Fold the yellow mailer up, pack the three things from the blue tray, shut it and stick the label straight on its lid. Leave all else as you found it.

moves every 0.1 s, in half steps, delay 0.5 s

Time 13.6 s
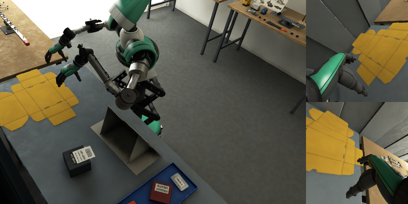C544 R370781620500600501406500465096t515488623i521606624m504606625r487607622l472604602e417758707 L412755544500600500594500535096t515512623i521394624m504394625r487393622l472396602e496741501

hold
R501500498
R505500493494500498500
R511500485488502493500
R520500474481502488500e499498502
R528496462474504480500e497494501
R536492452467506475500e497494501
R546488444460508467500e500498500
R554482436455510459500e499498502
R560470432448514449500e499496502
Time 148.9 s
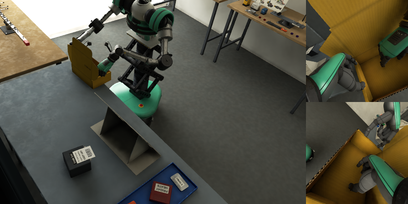C544 R419807628499600499572500430040t516509624i515585625m506543574r490541566l479539559e422766722 L447789607484598515569500573042t515492624i515414625m506457574r490460566l478461559e553766624

R523410517497498503500t497486498i499505499 L610480487478510490500e607448501
R545434526494498504500t497491498 L612488483478510490500e617432507
R567468538492500508500 L609492484484516491500
R579490545490500509500 L608496492491522492500
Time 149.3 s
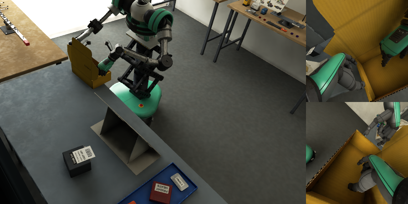C544 R419803628500600501572500430051t518505625i516599626m506543574r490541566l479539559e421766723 L449784605486598513569500573040t515491625i515415625m506457574r490460566l478461559e554765623

R580500546490500509500 L598496499496526494500
R571500542491500507500e501528542 L585494504500526496500
R561508535493500506500 L579494504503526497500
R545536526496500505500 L588496503504528495500e530328566
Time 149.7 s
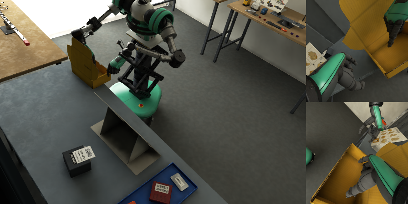C544 R427786633497600496573500431071t515488623i516606623m506543574r490541566l479539559e418766727 L474780601493600497575507566041t515492625i514415625m506457574r490460566l478461559e580750624

R529560513497500503500 L602494496503530497500e531380579
R501548492497502501500 L614492493503530497500e547448584
R480522472499504502500 L618492495503532497500e554492580
R466502459500506500500 L616494500504534495500
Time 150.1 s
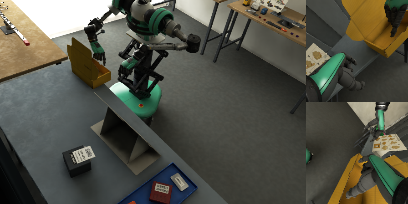C544 R440786640491599490572499431072t515488623i516606623m506543574r490541566l479539559e418771734 L491779601496600496585506552041t515492625i514415625m506457574r490460566l478461559e596725629

R464502458500506500500 L606498502504534495500
R461502459500506500500 L566498503503522497500
R461502459500506500500 L525500502503510499500
R461500459500508500500i499499500
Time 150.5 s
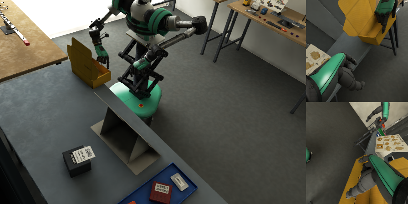C544 R443795640488599488571500430072t515488623i516606623m506543574r490541566l479539559e420776738 L514778602499600499596502529041t515492625i514415625m506457574r490460566l478461559e606699648

R468496464
R495464491499504502500
R518430523499504502500
R505424548499516497500
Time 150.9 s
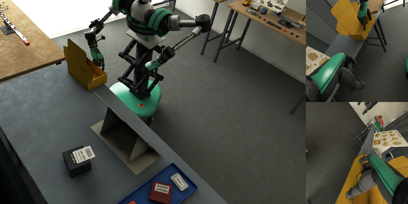C544 R436795633488599489569500428072t515488623i516606623m506543574r490541566l479539559e420773734 L529777602500600500599500514041t515492625i514415625m506457574r490460566l478461559e611701657

R470440559503530493500
R439466565505542489500 L500500500
R422484569507548488500
R416494573507550488500
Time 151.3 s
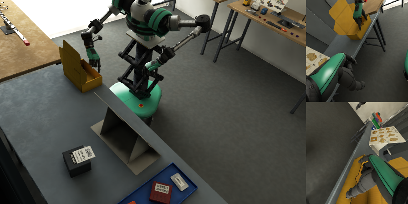C544 R433790628488599489566500425072t515488623i515605623m506543574r490541566l479539559e420770728 L529778602500600501599500513041t515492625i514415625m506457574r490460566l478461559e611701656

R416494573507552488500
R419496576506552487500
R424498580505548489500
R442506593502538494500
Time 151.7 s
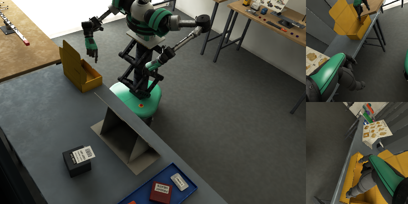C544 R426779640491599492548498412072t515488623i515605623m506543574r490541566l479539559e415770736 L529778602500600501599500513041t515492625i514415625m506457574r490460566l478461559e611701656

R463512604499530497500
R479516613496524500500
R485518615496520500500
R485518615495518502500
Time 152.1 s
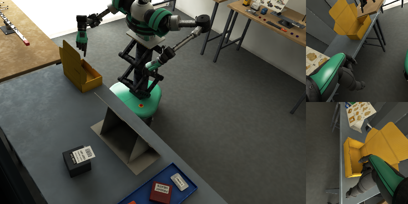C544 R409778656498600498513498401072t515488623i515605623m506543574r490541566l479539559e412771751 L529778602500600501599500513041t515492625i514415625m506457574r490460566l478461559e611702656

R485518614497518503500e555482629
R488518613497518503500e575494613
R488518613496518500500e598510595
R485520615496518500500e616524574
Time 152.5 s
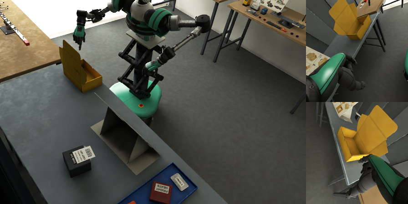C544 R402780677499600496491496400072t515488623i515605623m506543574r490541566l479539559e413772774 L529778602500600501599500513041t515492625i514415625m506457574r490460566l478461559e611702656

R484520617497520501500
R484520617497520503500
R484518617497520503500
R486520618497518501500
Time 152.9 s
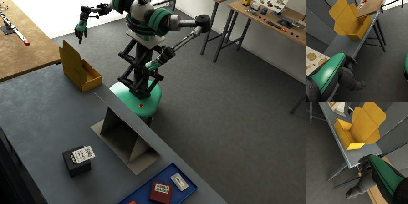C544 R399784700497600492479491403072t515488623i515605623m506543574r490541566l479539559e424769800 L529778602500600501599500513041t515492625i514415625m506457574r490460566l478461559e611702656

R487520616497518501500
R485520615497520503500
R485520615495520502500
R487520616496518500500
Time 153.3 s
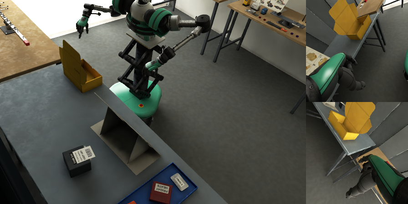C544 R396787723495599487466486407072t515488623i515605623m506543574r490541566l479539559e449774813 L529778602500600501599500513041t515492625i514415625m506457574r490460566l478461559e611702656

R487518610496518500500
R491512570497512501500
R497506527
hold
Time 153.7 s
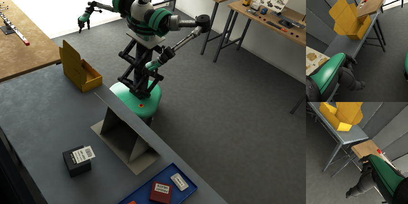C544 R392791749491598484452482414072t515488623i515605623m506543574r490541566l479539559e477775815 L529778602500600501599500513041t515492625i514415625m506457574r490460566l478461559e611702656

R500502500
hold
R500500500
R500498500 L501498503
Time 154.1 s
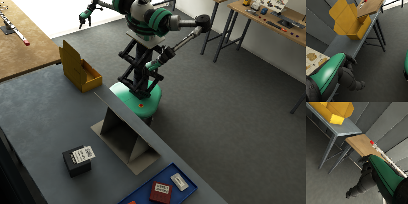C544 R390794764489598482445479419072t515488623i515605623m506543574r490541566l479539559e485775813 L529778602500600501599500513041t515492625i514415625m506457574r490460566l478461559e611702656

R502496501 L503496503
R501496503 L503496503
R501498503 L503496503
hold
hold
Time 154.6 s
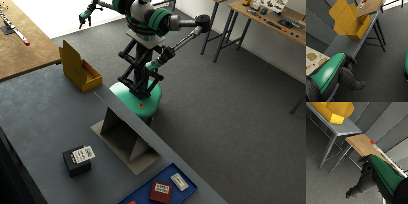C544 R390794764489598483445479419072t515488623i515605623m506543574r490541566l479539559e485775813 L529778602500600501599500513041t515492625i514415625m506457574r490460566l478461559e611702656

hold
hold
hold
hold
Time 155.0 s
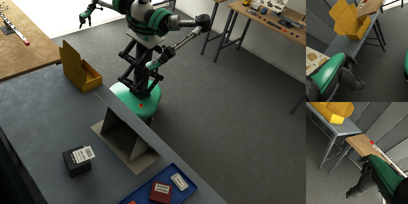C544 R391793765489598483445479419072t515488623i515605623m506543574r490541566l479539559e485775813 L529777603500600501599500513041t515492625i514415625m506457574r490460566l478461559e611701657

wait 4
L466474509500492500500
L432448521499484502500
L415434526499480502500
L415434526500478500500
L413436525500478500500
L420440524499480502500
L447460516501488503500
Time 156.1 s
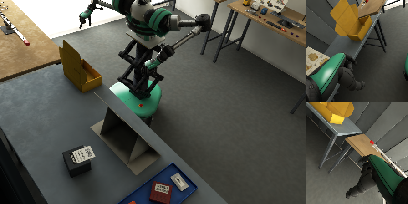C544 R391793765489598483445479419072t515488623i515605623m506543574r490541566l479539559e485775813 L525774604500600501599500517041t515492625i514415625m506457574r490460566l478461559e611700657

L479484508501494503500
hold
hold
hold
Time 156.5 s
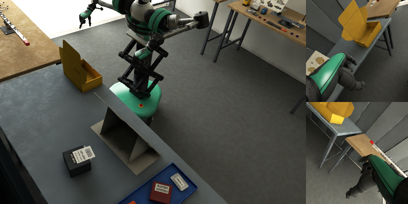C544 R391793765489598483445479419072t515488623i515605623m506543574r490541566l479539559e485775813 L508761609501600500595499532041t515492625i514415625m506457574r490460566l478461559e606694653

hold
hold
hold
hold
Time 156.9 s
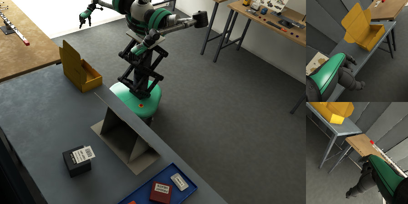C544 R391793765489598483445479419072t515488623i515605623m506543574r490541566l479539559e485775813 L504757611500600500593500536041t515492625i514415625m506457574r490460566l478461559e603692650

Le504512495
Le515540487
L501500498e520560480
L503500499e517564481
Le512564481
Le507558483
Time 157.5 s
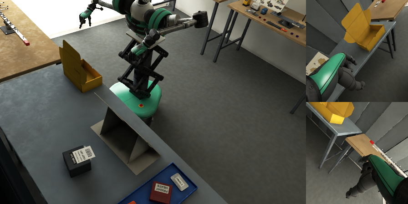C544 R391793765489598483445479419072t515488623i515605623m506543574r490541566l479539559e485775813 L504757611500600500593500536041t515492625i514415625m506457574r490460566l478461559e603692650

Le505552485
Le505544489
L500500500e502540490
Le498540488
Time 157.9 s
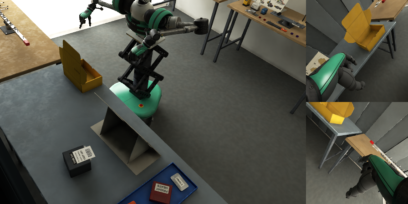C544 R391793765489598483445479419072t515488623i515605623m506543574r490541566l479539559e485774813 L504757610499600500593501536041t515492625i514415625m506457574r490460566l478461559e607705646

L499500502502500501500e500536491
Le499530493
Le497532492
L500500500e497532492
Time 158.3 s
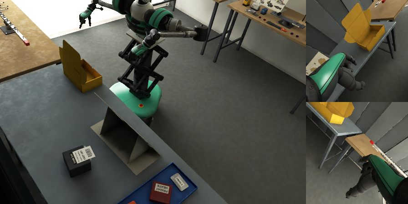C544 R391793765489598483445479419072t515488623i515605623m506543574r490541566l479539559e485774813 L504757610500600500593501536041t515492625i514415625m506457574r490460566l478461559e608713644

Le498524495
Le496522494
L499500502e498524495
Re500500500 Le496526494
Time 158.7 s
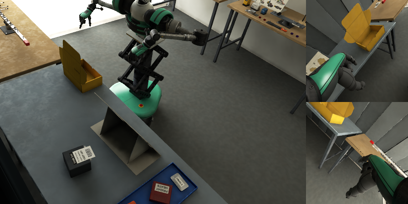C544 R391793765489598483445479419072t515488623i515605623m506543574r490541566l479539559e485774813 L504757610500600500593500536041t515492625i514415625m506457574r490460566l478461559e608720643

L499502502502500501500e495526496
Re499504497 Le493524495
Le492526492
Re502500496 L498496499e492526494
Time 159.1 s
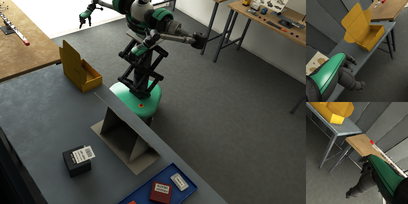C544 R391793765489598483445479419072t515488623i515605623m506543574r490541566l479539559e485774813 L504757610500600500593500536041t515492625i514415625m506457574r490460566l478461559e607725641

Re501494503 L499502502e492530494
L497498501e488530493
L497500501500502500500e490530493
L497500501e489532495
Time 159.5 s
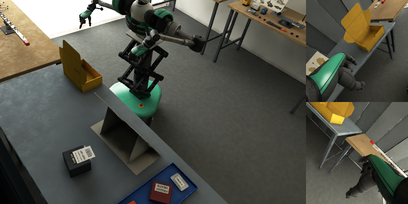C544 R391793765489598483445479419072t515488623i515605623m506543574r490541566l479539559e485775813 L504757610500600500593500536041t515492625i514415625m506457574r490460566l478461559e606731640

Le487532494
L497498501e485532494
L499502502e488532497
Le494514499
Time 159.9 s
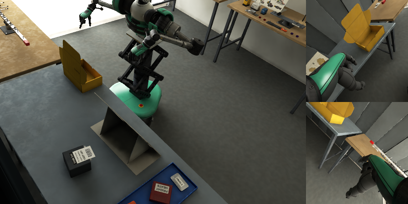C544 R391793765489598483445479419072t515488623i515605623m506543574r490541566l479539559e485775813 L504757610500600500593500536041t515492625i514415625m506457574r490460566l478461559e605736639

hold
hold
hold
hold
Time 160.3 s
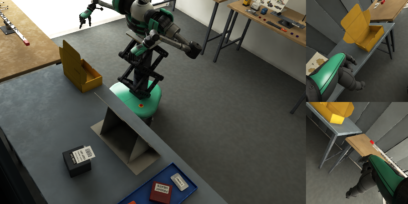C544 R391793765489598483445479419072t515488623i515605623m506543574r490541566l479539559e485775813 L504757610500600500593500536041t515492625i514415625m506457574r490460566l478461559e602743638

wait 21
B500502499
B501506498
B501511497
B502517496
B502522494
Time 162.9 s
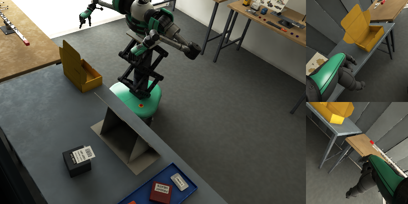C544 R391793765489598483445479419072t515488623i515605623m506543574r490541566l479539559e485774813 L504757610500600500593500536041t515492625i514415625m506457574r490460566l478461559e601745638

B503527492
B504532491
B505537489
L501500498502500501500 B505541488
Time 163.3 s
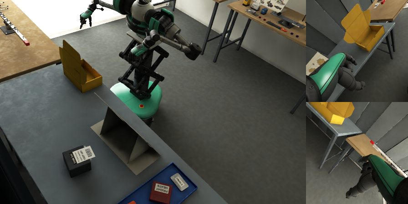C544 R393794763489598483445479419072t515488623i515605623m506543574r490541566l479539559e487774812 L505757608500600499593500536041t515492625i514415625m506457574r490460566l478461559e602745636

B505546487
B506550486
B506553485
B507556484
